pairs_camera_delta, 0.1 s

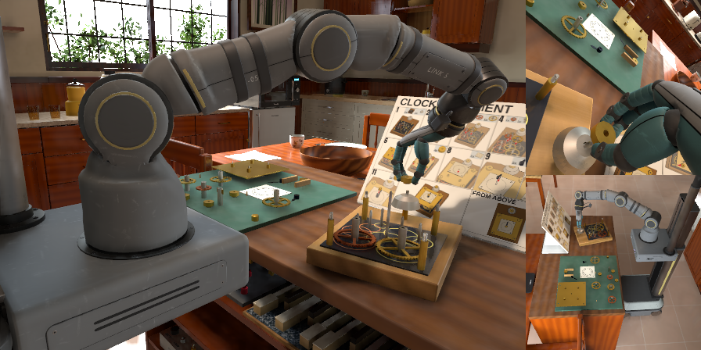R 293 5 772, -2 97 26, -50 -23 83, 16, tips 13 27 104, 20 57 105, 6 53 105. Base. Camera 323, 1 -97 -26

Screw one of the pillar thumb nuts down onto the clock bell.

position x=+3 y=+7 z=+1 grip=-15 thumb thumb_x=+2 thumb_y=+15 thumb_z=-5 index index_x=-1 index_y=-9 index_z=-2 middle middle_x=-1 middle_y=-7 middle_z=-3 | base forward=+0 left=+0 turn_left=+0.0
